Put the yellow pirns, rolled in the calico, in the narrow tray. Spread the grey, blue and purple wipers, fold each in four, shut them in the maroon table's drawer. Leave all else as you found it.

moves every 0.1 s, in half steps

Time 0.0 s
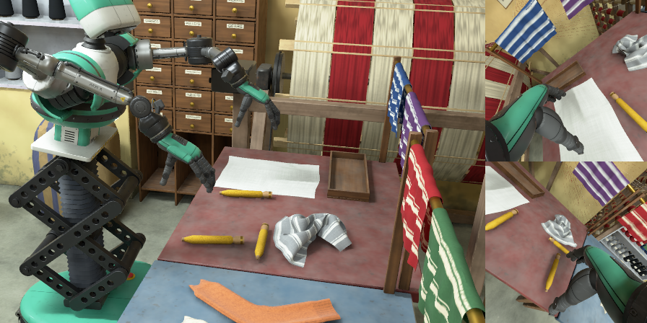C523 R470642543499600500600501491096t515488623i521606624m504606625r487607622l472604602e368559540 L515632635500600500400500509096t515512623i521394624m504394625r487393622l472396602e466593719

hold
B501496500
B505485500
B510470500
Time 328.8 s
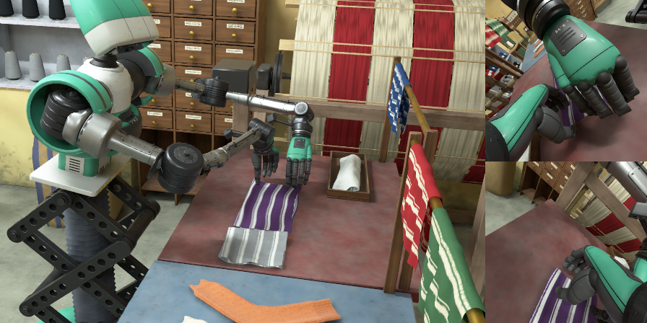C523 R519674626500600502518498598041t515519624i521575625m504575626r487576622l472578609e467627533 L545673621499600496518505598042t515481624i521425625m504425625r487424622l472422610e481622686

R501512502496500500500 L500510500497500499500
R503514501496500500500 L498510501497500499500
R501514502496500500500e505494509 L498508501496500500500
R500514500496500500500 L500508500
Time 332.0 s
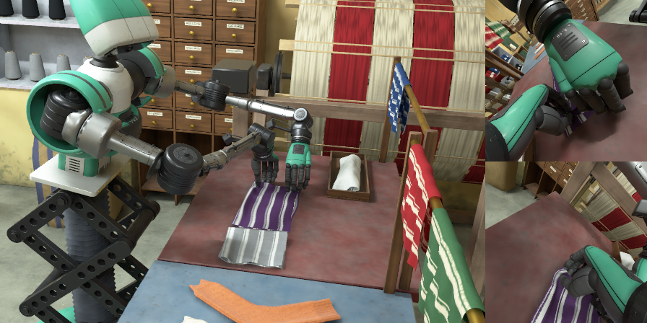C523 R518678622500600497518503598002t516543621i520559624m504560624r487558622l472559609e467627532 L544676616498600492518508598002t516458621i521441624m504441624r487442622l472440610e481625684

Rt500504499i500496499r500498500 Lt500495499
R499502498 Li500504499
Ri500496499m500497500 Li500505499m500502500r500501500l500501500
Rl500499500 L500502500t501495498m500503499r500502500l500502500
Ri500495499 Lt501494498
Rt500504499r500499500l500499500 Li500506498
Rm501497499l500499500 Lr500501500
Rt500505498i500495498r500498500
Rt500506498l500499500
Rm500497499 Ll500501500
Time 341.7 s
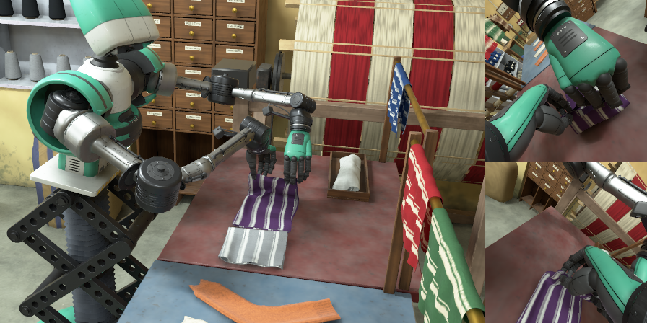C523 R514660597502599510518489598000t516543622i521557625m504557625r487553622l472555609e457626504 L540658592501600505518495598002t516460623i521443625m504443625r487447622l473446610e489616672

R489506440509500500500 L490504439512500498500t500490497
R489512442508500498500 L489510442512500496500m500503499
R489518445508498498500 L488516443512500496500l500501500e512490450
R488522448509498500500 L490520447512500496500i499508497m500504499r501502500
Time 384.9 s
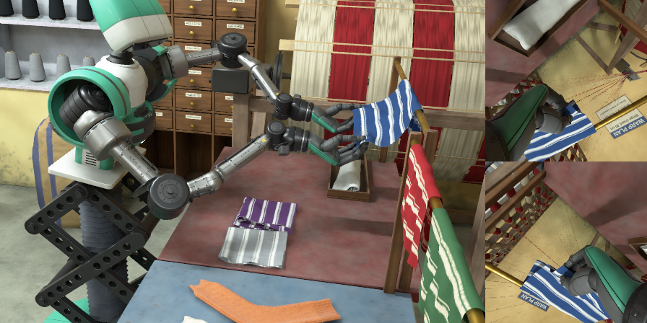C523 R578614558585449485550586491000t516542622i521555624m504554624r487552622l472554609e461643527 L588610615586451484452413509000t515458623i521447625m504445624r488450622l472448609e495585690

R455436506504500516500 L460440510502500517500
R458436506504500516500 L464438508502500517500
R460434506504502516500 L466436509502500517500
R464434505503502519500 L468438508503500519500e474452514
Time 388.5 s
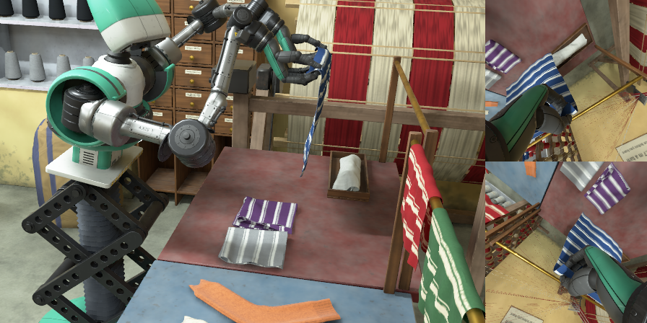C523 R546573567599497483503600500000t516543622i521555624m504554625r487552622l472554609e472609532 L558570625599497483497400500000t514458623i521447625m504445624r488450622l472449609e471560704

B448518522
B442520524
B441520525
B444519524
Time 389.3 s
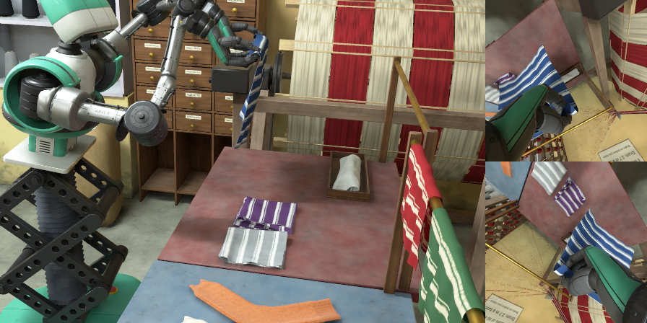C523 R511571604600496495504600499000t516543622i521555624m504554625r487552622l472554609e444609559 L515569663600496495496400501000t514458623i521447625m504445624r488450622l472449609e424560730

hold
hold
hold
hold
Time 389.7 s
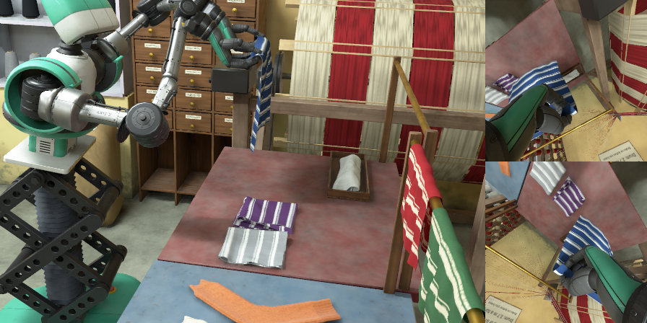C523 R513572603600497495503600500000t516543622i521555624m504554625r487552622l472554609e444609560 L517570662600497495497400500000t514458623i521447625m504445624r488450622l472449609e423560730

hold
hold
hold
hold
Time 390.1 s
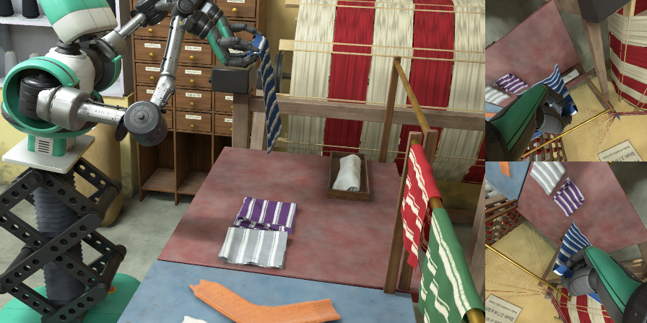C523 R511571604600496495504600500000t516543622i521555624m504554625r487552622l472554609e444609560 L516569663600496495496400500000t514458623i521447625m504445624r488450622l472449609e423560730

hold
hold
hold
hold
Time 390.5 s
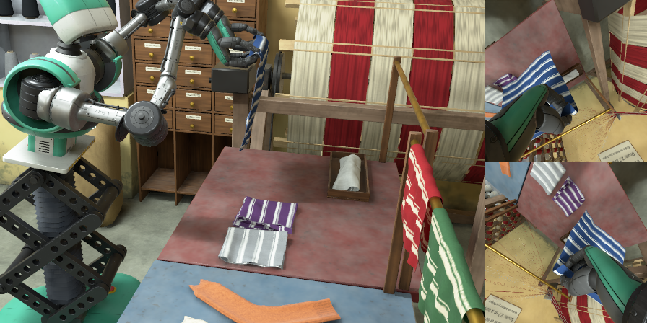C523 R511571604600496495504600500000t516543622i521555624m504554625r487552622l472554609e444609560 L516569663600496495496400500000t514458623i521447625m504445624r488450622l472449609e423560730

hold
hold
hold
hold
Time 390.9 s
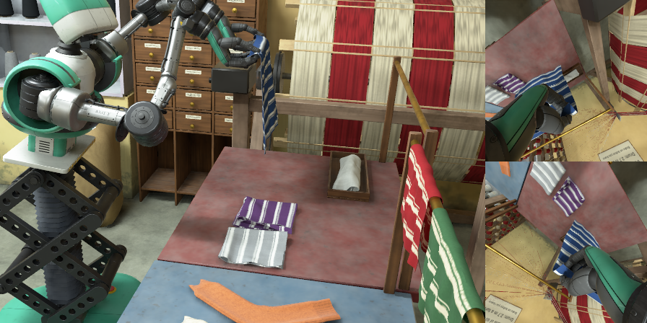C523 R512572604600496495504600500000t516543622i521555624m504554625r487552622l472554609e444609560 L516569663600496495496400500000t514458623i521447625m504445624r488450622l472449609e423560730

hold
hold
hold
hold
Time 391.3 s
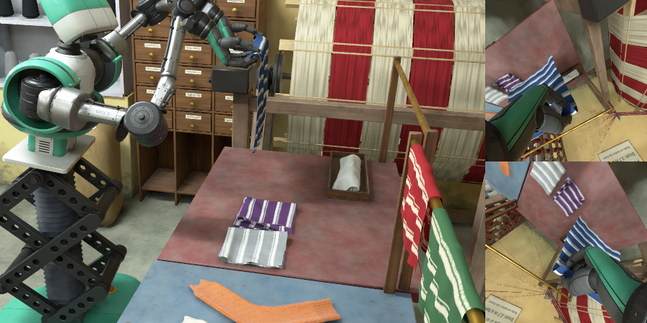C523 R512572604600496495504600500000t516543622i521555624m504554625r487552622l472554609e444609560 L516569663600496495496400500000t514458623i521447625m504445624r488450622l472449609e423560730

hold
hold
R504502500 L504502500
R509506500 L511506499
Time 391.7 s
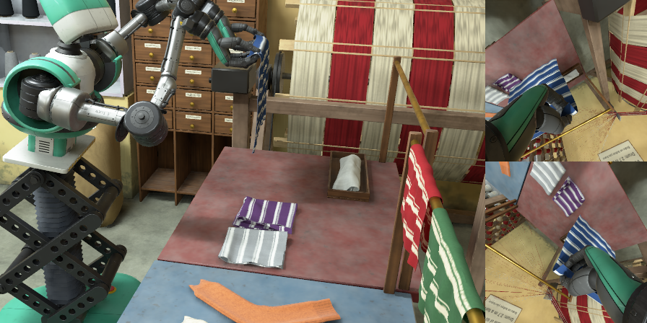C523 R512572604600496495504600500000t516543622i521555624m504554625r487552622l472554609e444609560 L516569663600496495496400500000t514458623i521447625m504445624r488450622l472449609e423560730

R520512499501502502500 L521512498501502502500
R529518496501504502500 L530516497
R541526496499504503500 L544522497499504503500
R548532497499504503500 L553528497
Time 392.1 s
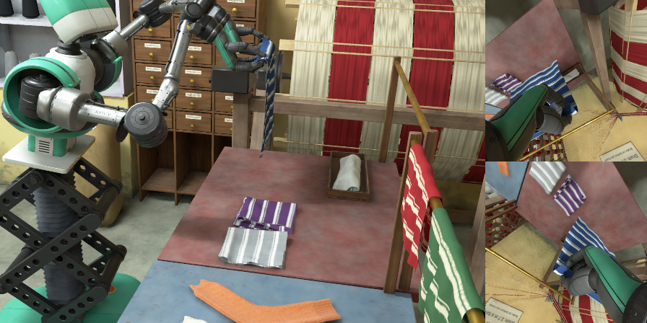C523 R518575603600498493502600500000t516543622i521555624m504554625r487552622l472554609e444610560 L522573662600498493498400500000t514458623i521447625m504445624r488450622l472449609e426561728

R553532497501504502500 L556532495501506502500
R554534494501506502500 L556532495501506502500
R554534494 L559532496501506502500e526514477
R552534495499504503500 L559530496501504502500e525514475
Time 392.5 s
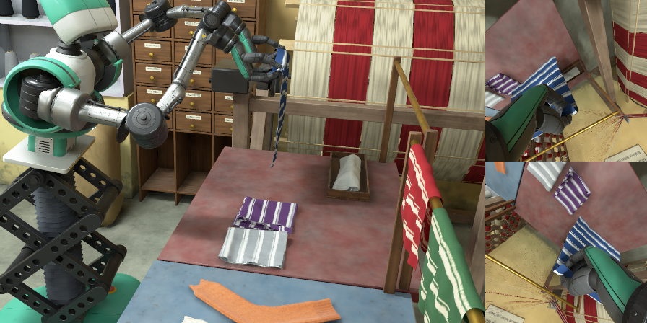C523 R529582602599499489501600500000t516543622i521555624m504554625r487552622l472554609e444611562 L535579661599499490499400500000t514458623i521447625m504445624r488450622l472449609e432564724

R553534497501504502500e503490505 L558530494501506502500e526514472
R553532497501506502500e503484505 L558532494499506503500e528518472
R554532494501506502500e504486512 L559532496499506503500e527520470
R553534497500504504500 L559532496
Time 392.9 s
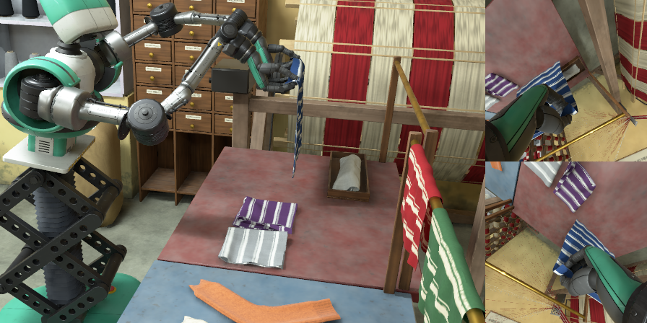C523 R540589601599501485499600500000t516543622i521555624m504554625r487552622l472554609e445609564 L547586660599501486501400500000t514458623i521447625m504445624r488450622l472449609e438568718

R552536495500504504500 L557530497501504502500
R547536495501504502500 L556530495501506502500
R537538496501504502500 L552532495499506503500
R524540498500502504500 L546536496499504503500
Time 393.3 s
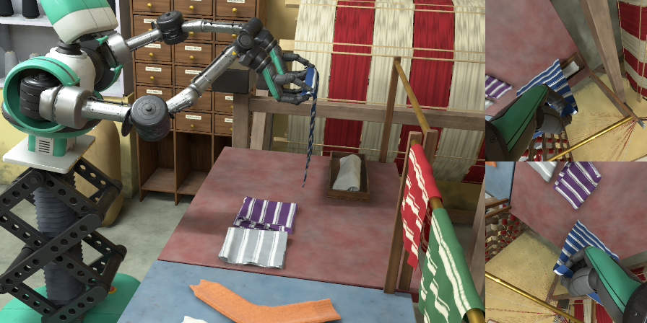C523 R549597600598503482497600501000t516543622i521555624m504554625r487552622l472554609e445608568 L559593659598503483503400500000t514458623i521447625m504445624r488450622l472449609e443573710

R510540502501500506500 L533538498502502504500
R500538500 L518540500502502504500
R491538500502500504500 L504540500500502504500
R485540501500500504500 L494540501500500504500
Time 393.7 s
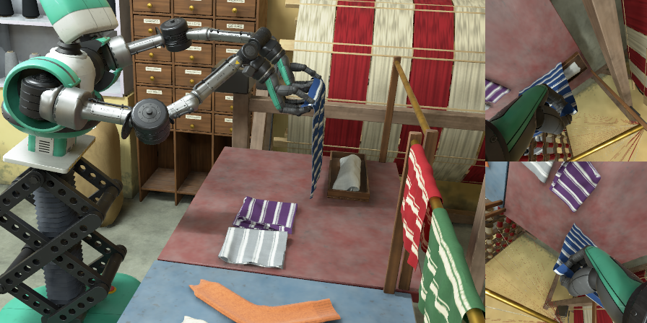C523 R550606600598506482494600501000t516543622i521555624m504554625r487552622l472554609e445611568 L563601658598506481506400499000t514458623i521447625m504445624r488450622l472449609e446578707

R472542506500500504500 L484542504500500504500e499502514
R461544507500500504500 L473544505502500504500
R452544508 L462544509502500504500
R447542508 L450544509
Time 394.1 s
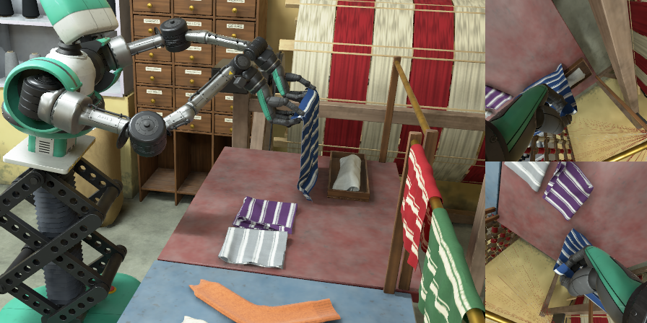C523 R543615602598509482491600502000t516543622i521555624m504554625r487552622l472554609e443619564 L559610659598508481508400498000t514458623i521447625m504445624r488450622l472449609e445579711

R444544510 L443544512499500503500
R447542510501500502500 L445542511
R467528506 L465526507
R488510502 L487510500
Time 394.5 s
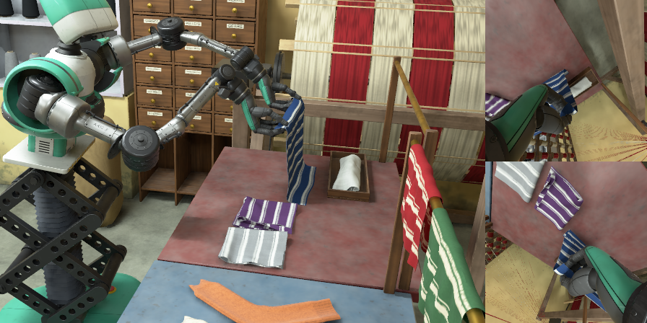C523 R533623604598510482490600502000t516542622i521555624m504554625r487552622l472554609e439626560 L549618661598509481509400498000t514458623i521447625m504445624r488450622l472449609e441579720

hold
hold
hold
hold
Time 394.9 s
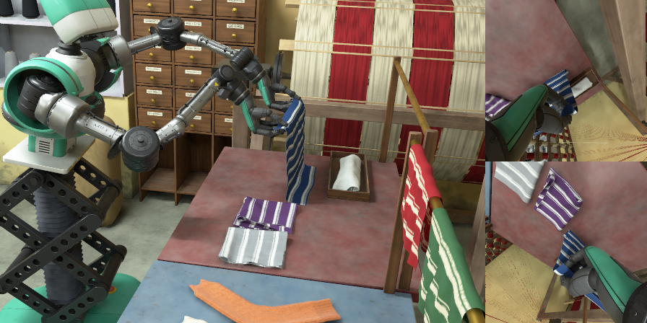C523 R533623604598510482490599502000t516542622i521555624m504554625r487552622l472554609e439626560 L549618661598510481509400498000t514458623i521447625m504445624r488450622l472449609e441579720

R478520505 L476518506
R455540508 L453540509501500502500
R442554511 L439554512e478506539
R442550511 L439552512e480506535
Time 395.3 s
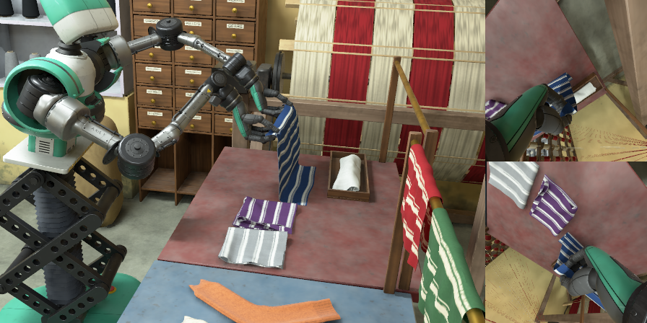C523 R526629605598510482490599502000t516542622i521555624m504554625r487552622l472553609e436632557 L541625662598510481510401498000t514458623i521447625m504445624r488450622l472449609e439580725

R442554511 L440554511e479510534
R442556511 L439556510
R442554511 L439556510
R442552511 L440556511
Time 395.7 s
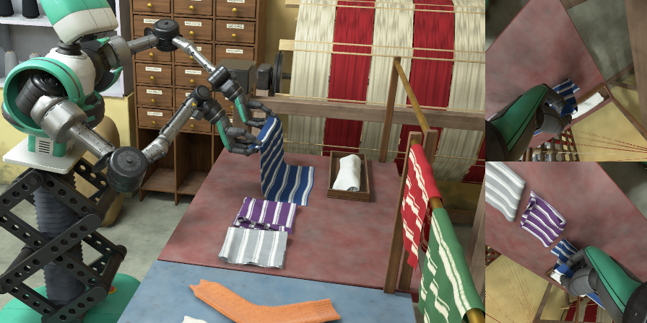C523 R514641607598510482490599502000t516542622i521555624m504554625r487552622l472553609e430639553 L529636665598510481510401498000t514458623i521447625m504445624r488450622l472449609e434583732

R442554511 L440556511
R443554512 L440556511
R444554510 L439554510
R444554510498502501500 L439556510
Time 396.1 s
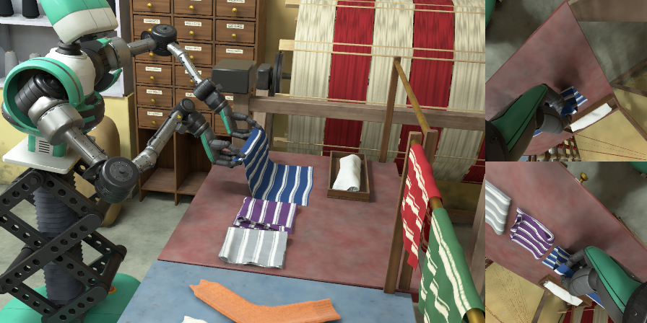C523 R503651609598510482490599502000t516543622i521555624m504554625r487552622l472553609e424645550 L517648667598510481510401498000t514458623i521447625m504445624r488450622l472449609e431589738

R444554510 L440554511
R447550510 L442554511
R451546510 L445550511
R455542508 L450546509
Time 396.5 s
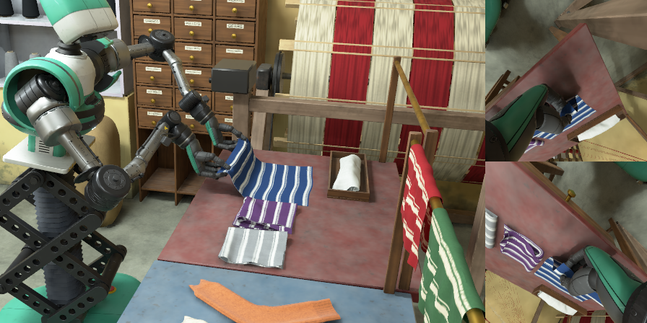C523 R492662611598510481490599502000t516543622i521555624m504554625r487552622l472553609e419650549 L505659669598510481510401498000t514458623i521447625m504445624r488450622l472449609e427595742

R461536507 L458538506e490516510
R466530504 L463534506
R471526504 L467528506
R472524506 L469526505e484530513
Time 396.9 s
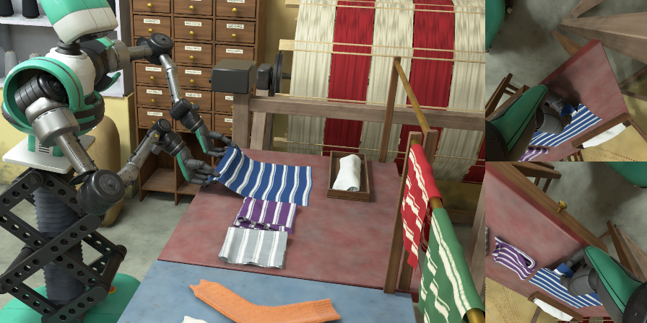C523 R485668613598510481490599502000t516543622i521555624m504554625r487552622l472553609e415652548 L497666671598510481510401498000t514458623i521447625m504445624r488450622l472449609e425598744

R473520505 L472522506
R473516505 L473518505
R475514504r500499500 L475510504
R475514504i500496499 L475510504
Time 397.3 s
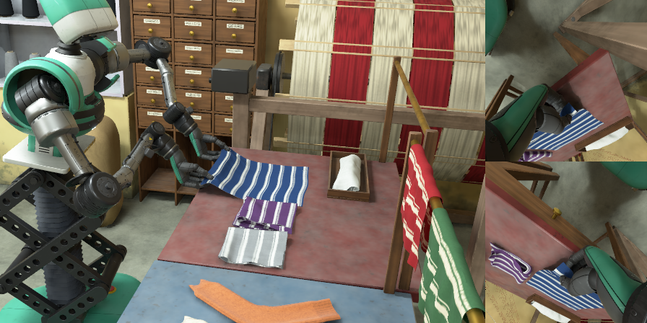C523 R480671614598510481490600502000t516542622i521555624m504551624r487552622l472553609e413654548 L492669672598510481510400498000t514458623i521447625m504446624r488450622l472449609e422602746

R478514505t500506498m500502500l500499500 L478512505i499506498
R481516503m500502500 L482512505
R490510503 L488510504m500499500
R496508500 L496506502
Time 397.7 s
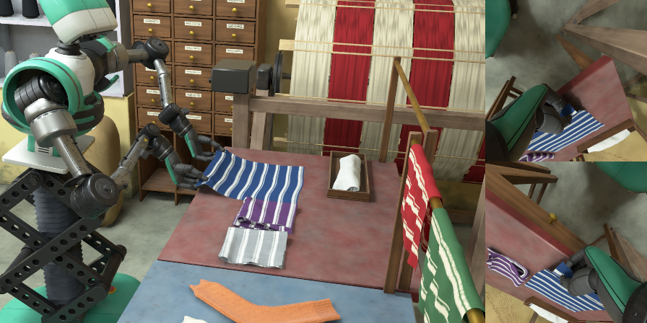C523 R476672615598511481490599502000t516542622i521554624m504551624r487551622l472553609e411655548 L488671672598511481510401498000t513458623i521448625m504446624r488450622l472449609e421603748

Li500506498
hold
hold
R502496499 L500494500
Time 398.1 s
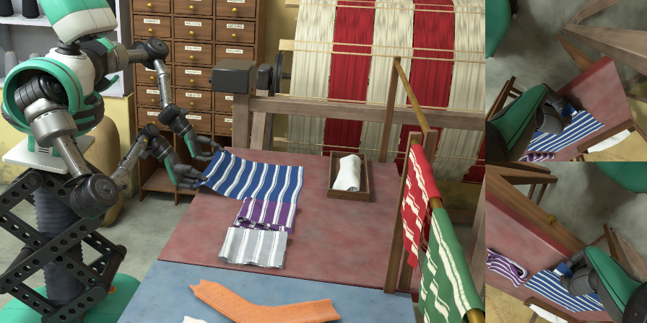C523 R476673615598511481490599502000t516542622i521554624m504551624r487551622l472553609e411655548 L488671672598510481510401498000t514459623i521448625m504447624r488450622l472449609e420603748

R500488500499500498500t500503499i499498499m500503500r500502500l500502500 L498488501t502495499i499503499r500498500l500498501
R496486500499500494500t499495501i500504501m500508501r500508500l500507500 L496486502500500496500t502504501i500495500m500495501r500492500l500493501
R489490501498500492500t499493502i500505501l500506500 L491490500497500490500t501505501i500495500m500497501l500493500
R480498504498500488500t500486502i500510501m500510501r500509499l500512500 L481496503497500486500t502512501i500488500m500491501r500492500l500491500
